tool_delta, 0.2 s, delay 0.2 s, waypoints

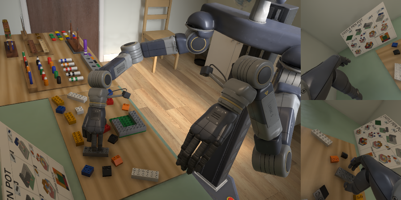R -116 655 663, 1 100 1, 0 1 -100, 45, tips 15 17 124, 24 76 125, 6 77 125, -10 40 66, -21 39 60. L 170 430 430, 0 100 0, 74 0 67, 96, tips 15 12 123, 21 -106 124, 4 -106 125, -13 -107 122, -28 -104 102. Base. Camera 718, 7 55 83, 99 -12 0

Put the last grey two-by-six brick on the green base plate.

R495508506499499494501t500500500m501501501r500500500l500500500 L500501500500500500500 B500500500
